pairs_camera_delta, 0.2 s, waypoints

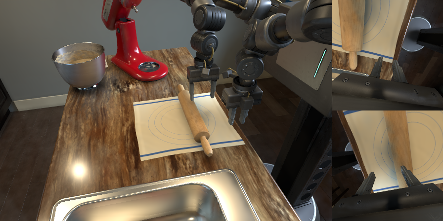R 140 -57 907, 5 84 53, -98 13 -12, 72. L 236 32 777, 3 79 62, 98 -13 13, 28. Base. Camera 596, -3 -79 -62

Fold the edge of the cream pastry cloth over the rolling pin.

R: position x=+33 y=-18 z=+34 rotation rx=+3.4 ry=-0.3 rz=+0.2 | L: position x=-1 y=-1 z=+19 rotation rx=+0.1 ry=+0.0 rz=+0.1 | base forward=+0 left=+0 turn_left=+0.0
